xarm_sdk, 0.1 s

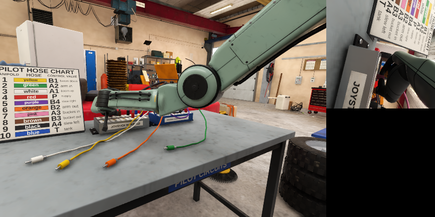R 898 65 920, 46 -78 -42, 88 45 12, 1, tips 19 40 127, 25 67 130, 8 55 76, -13 52 67. Camera 133 435 1100, 71 -68 -18, -69 -73 4
arm.set_servo_cartesian([898.0, 64.8, 919.9, 163.5, 64.0, 102.2])
arm.set_gripper_position(10)
arm.move_thumb(19.1, 40.3, 127.4)
arm.move_index(24.6, 67.2, 130.2)
arm.move_middle(8.4, 54.5, 75.8)
arm.move_ring(-13.3, 52.1, 67.4)

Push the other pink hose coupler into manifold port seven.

arm.set_servo_cartesian([897.5, 63.5, 920.9, 173.4, 64.9, 111.2])
arm.set_gripper_position(0)
arm.move_thumb(24.7, 60.9, 117.2)
arm.move_index(28.8, 45.9, 116.6)
arm.move_middle(8.4, 54.0, 76.0)
arm.move_ring(-13.3, 51.3, 67.7)
